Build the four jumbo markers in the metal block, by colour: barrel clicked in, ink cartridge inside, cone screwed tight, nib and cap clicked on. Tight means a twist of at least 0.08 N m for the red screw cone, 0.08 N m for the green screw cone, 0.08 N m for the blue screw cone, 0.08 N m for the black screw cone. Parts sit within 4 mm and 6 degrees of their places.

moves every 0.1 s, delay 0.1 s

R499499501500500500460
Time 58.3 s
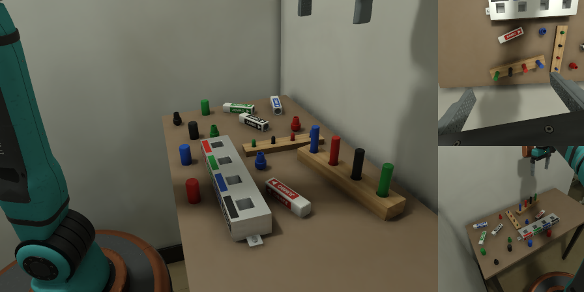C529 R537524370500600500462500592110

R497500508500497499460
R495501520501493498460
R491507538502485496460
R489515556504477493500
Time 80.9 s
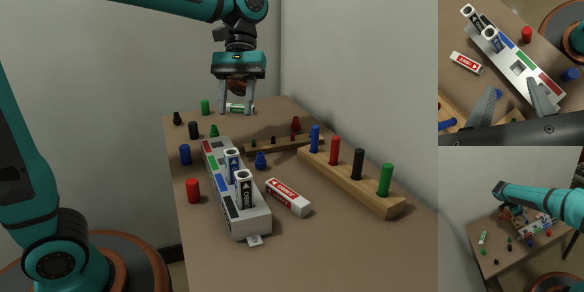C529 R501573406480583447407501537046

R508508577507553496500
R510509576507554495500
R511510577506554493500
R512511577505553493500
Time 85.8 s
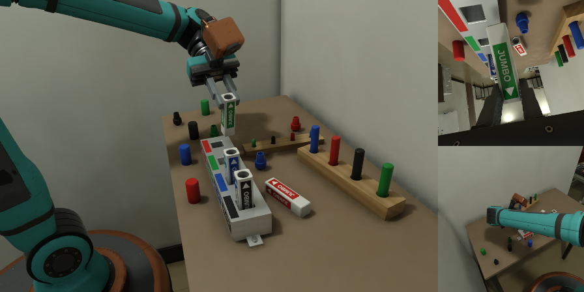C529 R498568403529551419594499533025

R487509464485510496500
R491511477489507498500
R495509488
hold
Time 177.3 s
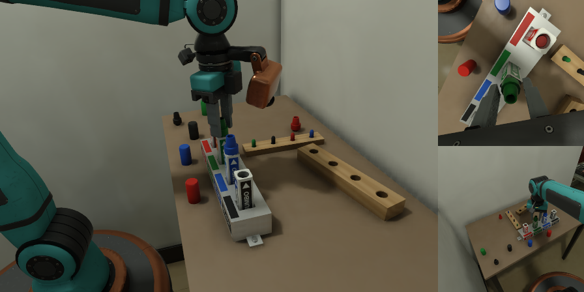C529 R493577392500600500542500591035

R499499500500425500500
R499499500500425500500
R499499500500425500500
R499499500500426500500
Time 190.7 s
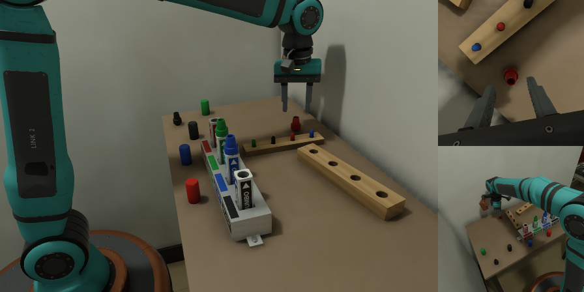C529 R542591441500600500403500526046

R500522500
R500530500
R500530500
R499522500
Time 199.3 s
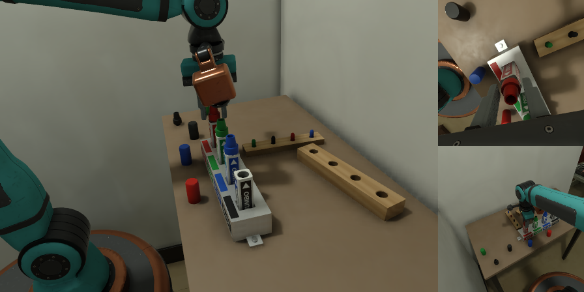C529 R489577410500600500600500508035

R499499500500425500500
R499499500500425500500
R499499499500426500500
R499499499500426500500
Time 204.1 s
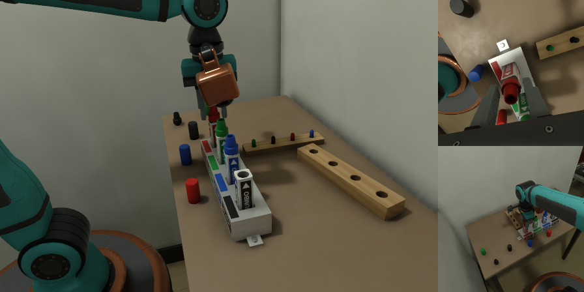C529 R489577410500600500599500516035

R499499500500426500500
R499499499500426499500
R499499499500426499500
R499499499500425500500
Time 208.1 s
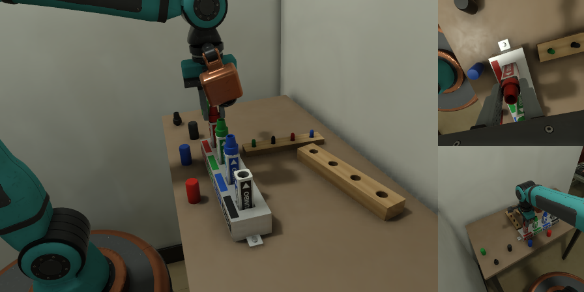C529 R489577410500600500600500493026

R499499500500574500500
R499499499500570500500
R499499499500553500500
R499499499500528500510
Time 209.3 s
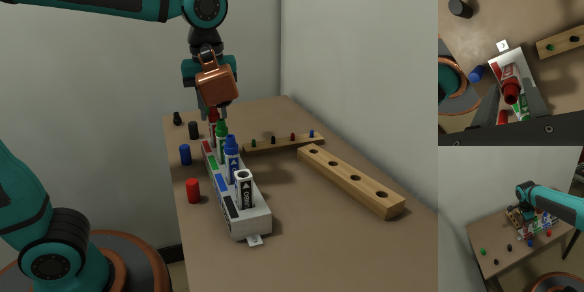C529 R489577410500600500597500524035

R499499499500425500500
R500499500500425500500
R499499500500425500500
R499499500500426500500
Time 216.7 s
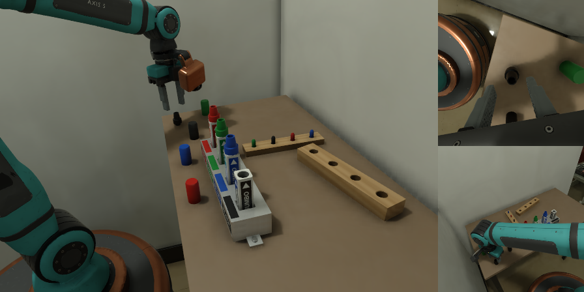C529 R457591466500600499571500570046

hold
R500511500
R500522500
R500530500
R500530499
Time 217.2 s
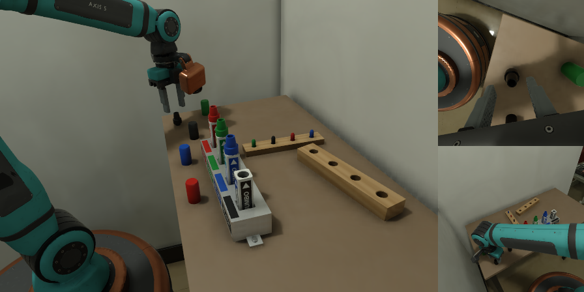C529 R457594466500600499571500570046

R500523499
R500515499
hold
R499503499500500500476
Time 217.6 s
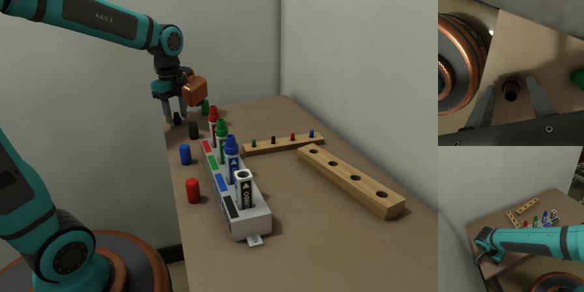C529 R457602466500600499571500570046

hold
hold
hold
R500497500
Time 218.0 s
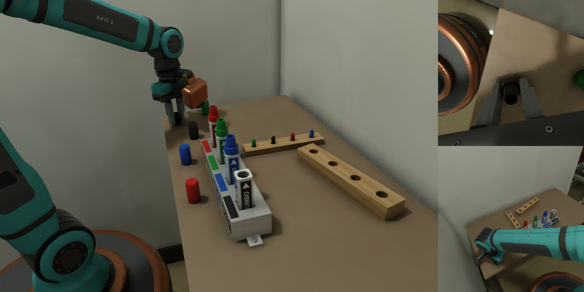C529 R457603466500600499571501570026

R500489499501498500500
R501478496501493500500
R505463483500482500500
R511452469500471500500
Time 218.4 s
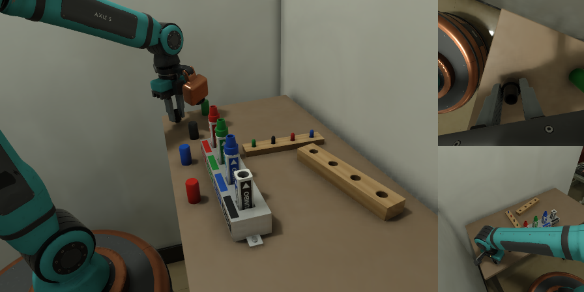C529 R458599466500600500568500573026

R517449455500461500500
R520452447500455500500
R522458443500451499500
R522463442499449499500
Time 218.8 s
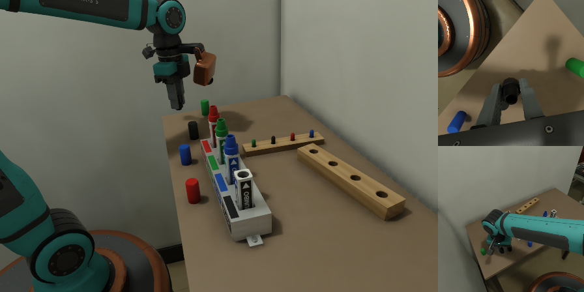C529 R464582450500600501525500597026

R522467441499447499500
R523470441499446499500
R522474442499445500500
R522476442499445500500
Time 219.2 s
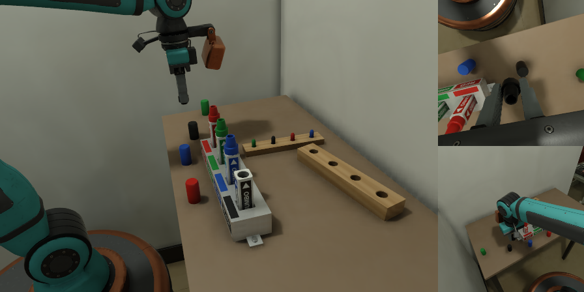C529 R472573431500600500466500594026

R522478443499446500500
R522480443499446500500
R522482443499446500500
R522483443499446500500
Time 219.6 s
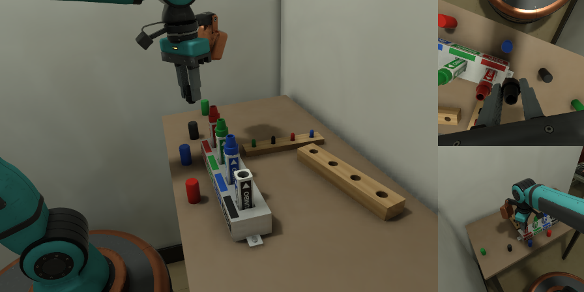C529 R478567415500600500423500564026

R522485442499446500500
R523487442499446500500
R523489440499446500500
R524491438499446500500
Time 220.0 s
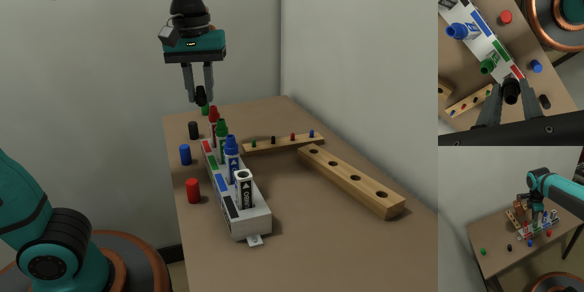C529 R485562397500600500400500509026

R525493436499446500500
R526497434499447500500
R526504433499448500500
R526513432499450500500
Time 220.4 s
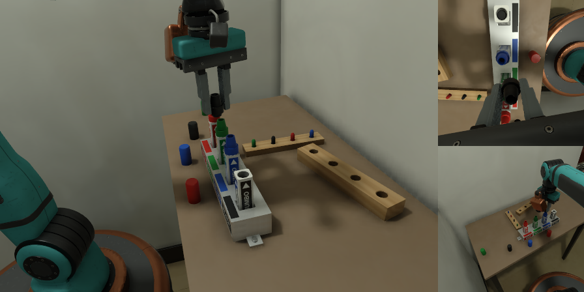C529 R494560374500600501417500445026

R523523440499455500500
R518531453499463500500
R512532469499472499500
R506529482499481499500
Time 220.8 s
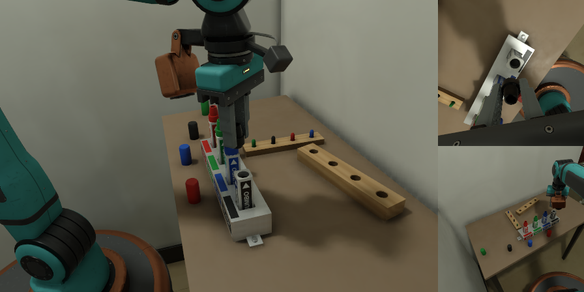C529 R500567359500600501446500416026

R502520492499489500500
R500511497499494500500
R500504499
hold
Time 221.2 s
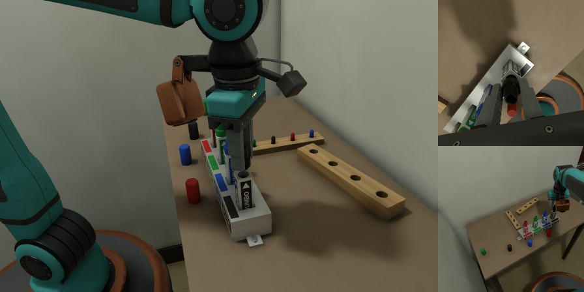C529 R502574355500600500458500409026

hold
hold
R499502501
R498505501
R498507501
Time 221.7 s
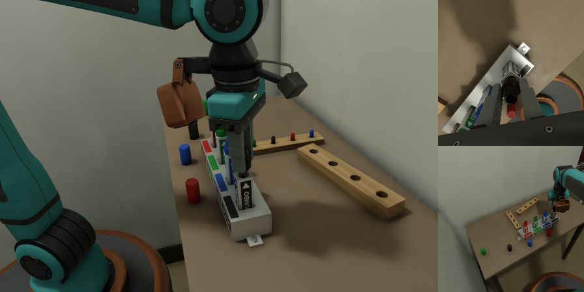C529 R502574355500600499458500409026

R498507500501504500500
R499504500501522500500
R499502500500543500500
R500500500500559500500
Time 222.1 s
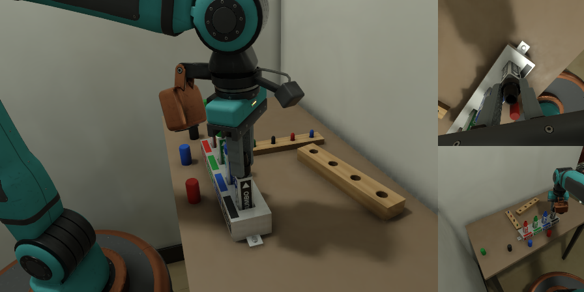C529 R502576356500600500442500419026

R499500500500567500500
R499500500500570500500
R499500500500570499500
R499500500500570499500
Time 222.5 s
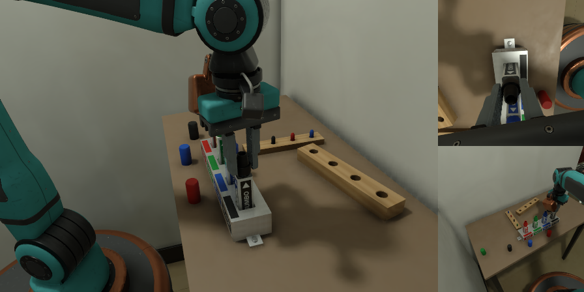C529 R502576356500600500404500471026

R499500500500570500500
R499500500500571500500
R499500500500571500500
R499500500500571500500
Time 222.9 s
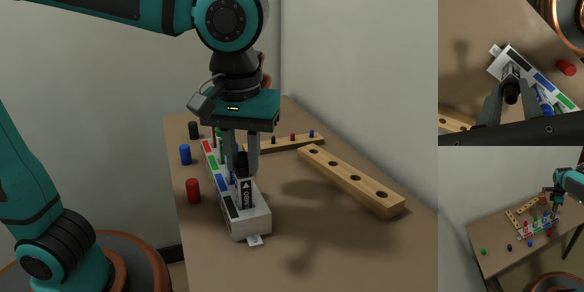C529 R502577356500600500417500556026

R499500500500571500500
R499500500500571500500
R499500500500571500500
R499500500500571500500
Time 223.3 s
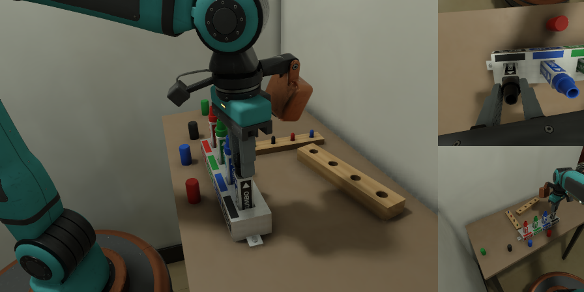C529 R502577356500600500472500596026

R499500500500570500500
R499500500500570500500
R499500500500570500500
R499500500500571500500
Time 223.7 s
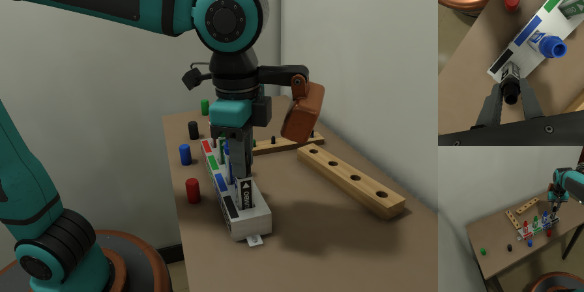C529 R502577355500600500548500588026

R499500500500571500500
R499500501500571500500
R499500501500571500500
R499500501500571500500
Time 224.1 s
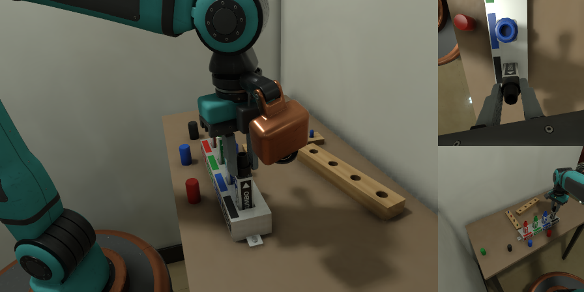C529 R502577355500600500596500528026

R499500501500571500500
R499500500500570500500
R499500500500570500500
R499500500500571500500
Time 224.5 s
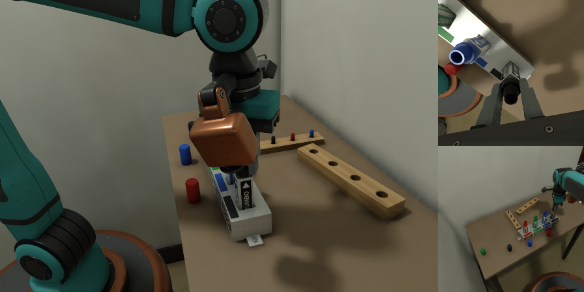C529 R502577355500600500583500444026

R499500500500571499500
R499500500500571499500
R499500500500567499500
R499500500500549500500
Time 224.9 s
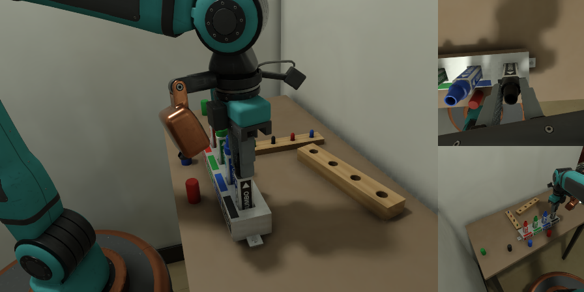C529 R502577356500600500528500404026

hold
hold
hold
hold
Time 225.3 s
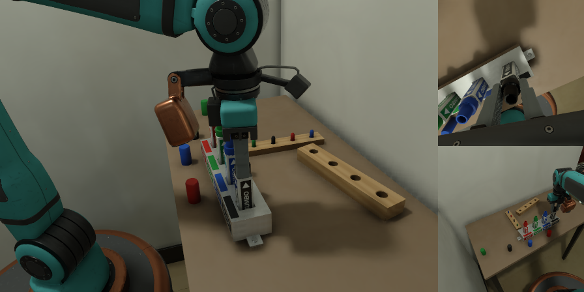C529 R502577356500600500495500400026

hold
R499500500500477500510
R499500500500454500509
R499500500500436500500
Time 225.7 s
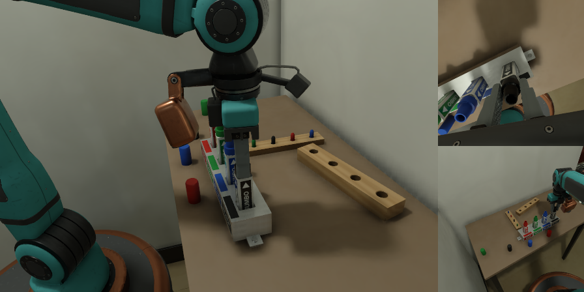C529 R502577355500600500514500401035

R499499500500429499500
R499498500500426499500
R499498500500425500500
R499498500500425500500
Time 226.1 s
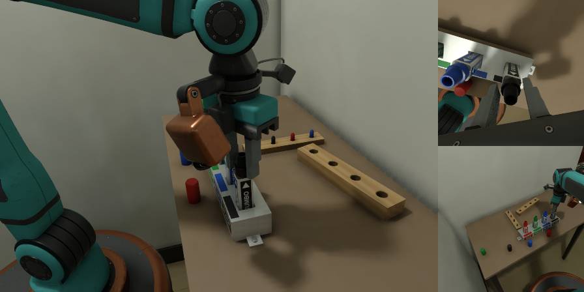C529 R502577355500600500582500442035

R499499501500426500500
R499499501500426499500
R499499501500426499500
R499498500500425499500
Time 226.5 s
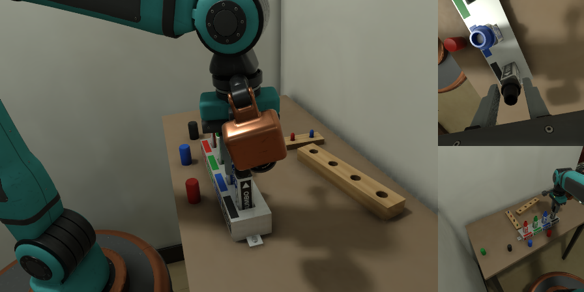C529 R502577356500600500599500511035

R499498500500425500500
R499498500500425500500
R499499500500426500500
R499499500500426499500
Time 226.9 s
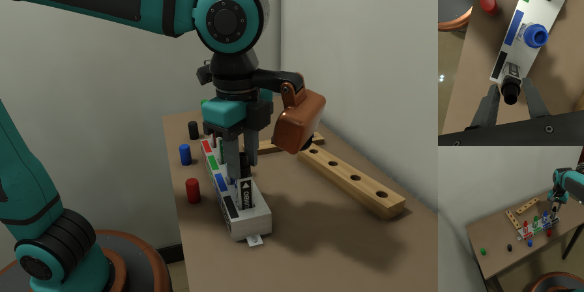C529 R502577356500600500558500581035

R499499500500426499500
R499498500500425499500
R499499500500425500500
R499499500500425500500
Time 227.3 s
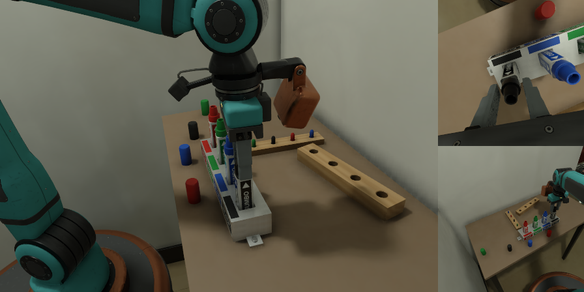C529 R502577356500600500469500595035

R499499500500426500500
R499498500500426500500
R499498500500429500500
R499499500500447500500
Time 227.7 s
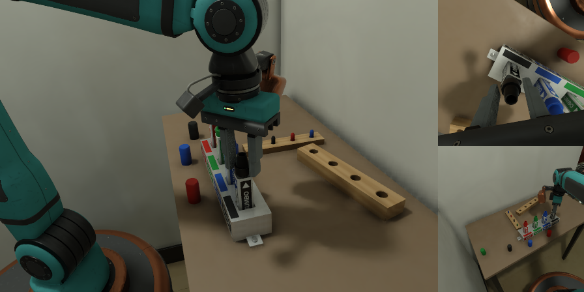C529 R502577355500600500409500541035

R499499500500471500488
R499499500500508500500
R499499500500539500500
R499499500500560500500
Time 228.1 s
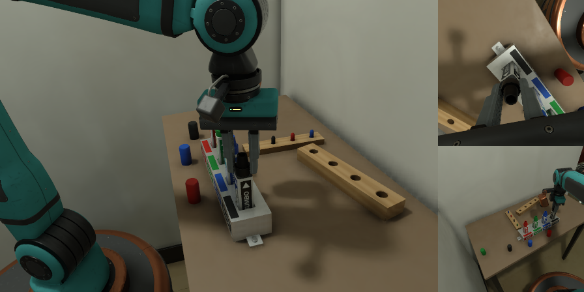C529 R502577355500600500406500533025

R499499500500569500500
R499499500500572500497
R499499500500573500500
R499499501500573500500
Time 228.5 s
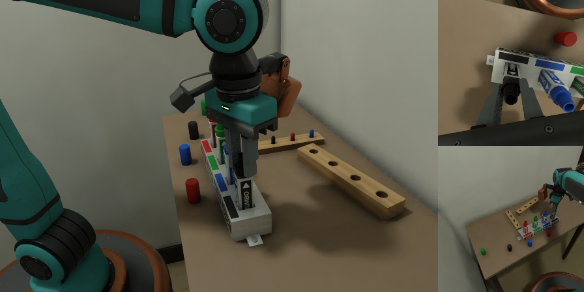C529 R502577355500600500457500590025

R499499501500573500500
R499499501500573500500
R499499500500574499500
R499499500500574499500
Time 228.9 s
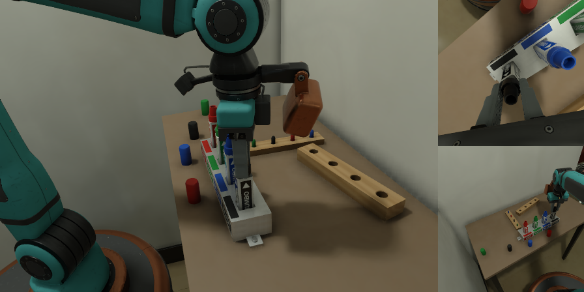C529 R502577355500600500527500596025

R499499500500573499500
R499499500500573500500
R499499500500573500500
R499499500500573500500
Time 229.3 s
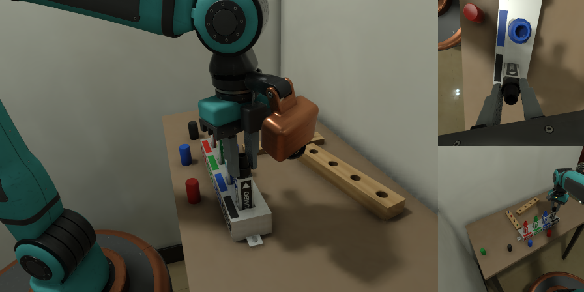C529 R502577355500600500593500537025

R499499500500573500500
R499499500500573500500
R499499500500574500500
R499499501500574500500
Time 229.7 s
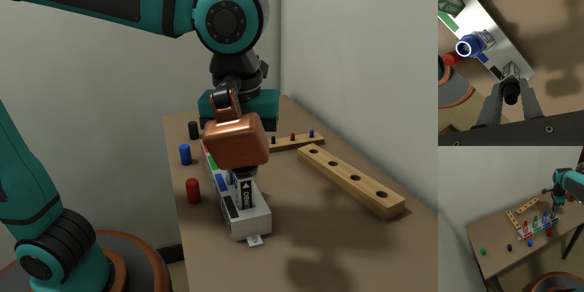C529 R502577355500600500594500467025

R499499501500573499500
R499499500500573499500
R499499500500570500500
R499499500500552500500
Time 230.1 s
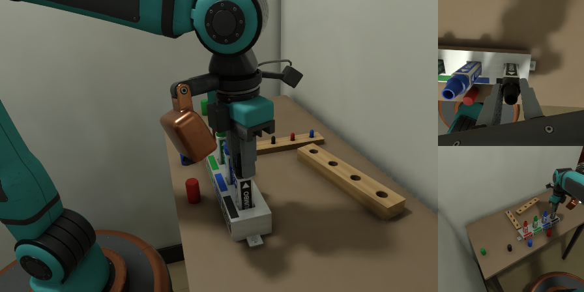C529 R502577356500600500531500405025

R499499500500528500510
R499499500500491500500
R499499500500460500500
R499498500500439500500
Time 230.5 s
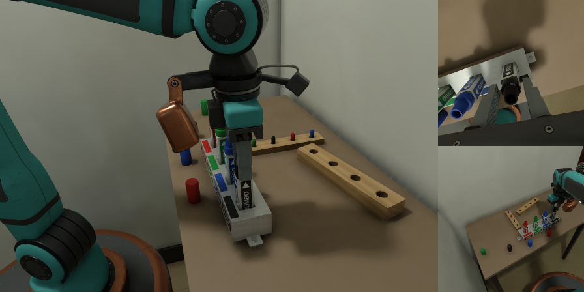C529 R502577355500600500524500403035

R499498500500430500500
R499499500500427500500
R499499501500426500500
R499499501500425499500
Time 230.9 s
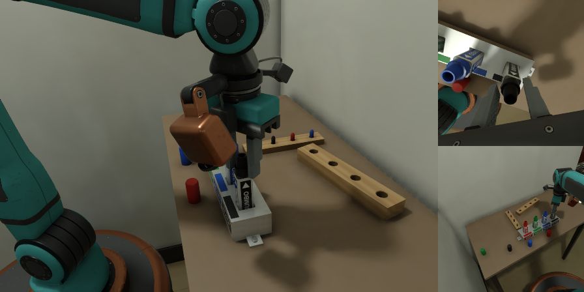C529 R502577355500600500580500440035

R499499501500425499500
R499499500500425499500
R499499500500426500500
R499499500500426500500
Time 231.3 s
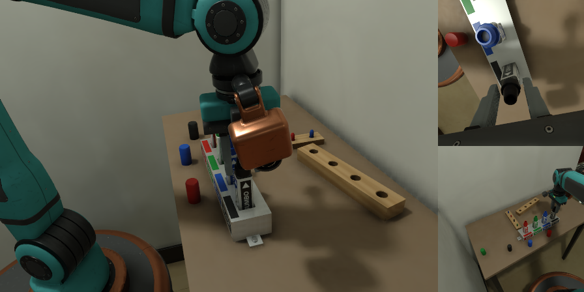C529 R502577356500600500598500520035

R499499500500426499500
R499498500500425499500
R499498500500425499500
R499499500500425500500
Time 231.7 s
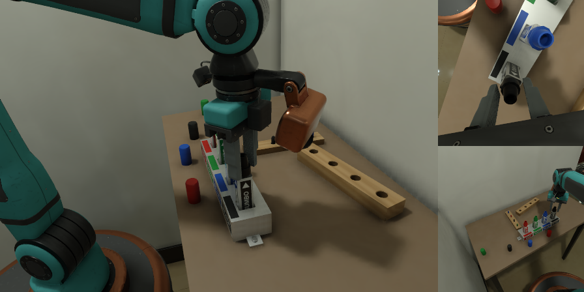C529 R502577356500600500551500586035

R499499500500426500500
R499499500500426500500
R499499500500426500500
R499499500500425500500
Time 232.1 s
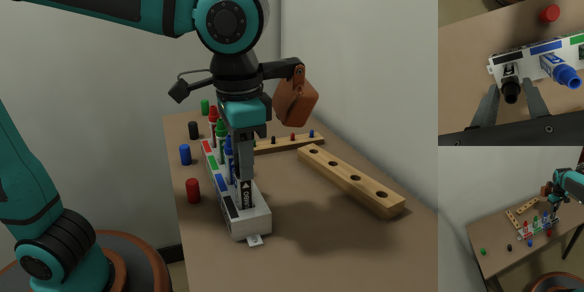C529 R502577355500600500471500596035

R499499500500425500500
R499499500500425500500
R499499500500429500500
R499499500500447500500
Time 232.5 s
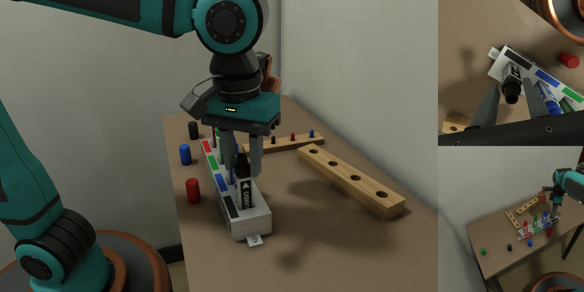C529 R502577355500600500409500542035

R499499500500468500500
hold
hold
R499498501500498500500
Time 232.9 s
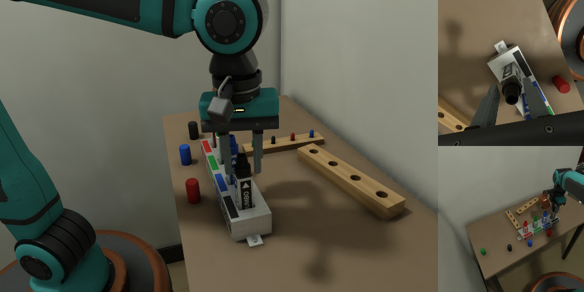C529 R502577355500600500400500506035

hold
hold
R499499500
R499499500500513500487
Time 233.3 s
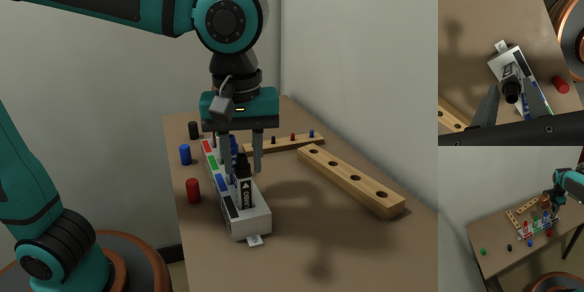C529 R502577356500600500400500505035

R499499500500534500500
R499499500500555500500
R499499500500566500500
R498499500500571500500
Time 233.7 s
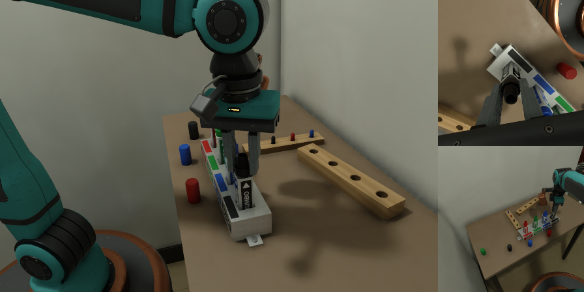C529 R502577356500600500409500542026

R498499500500573499500
R498499500500573499500
R499499500500573499500
R499499500501573500500
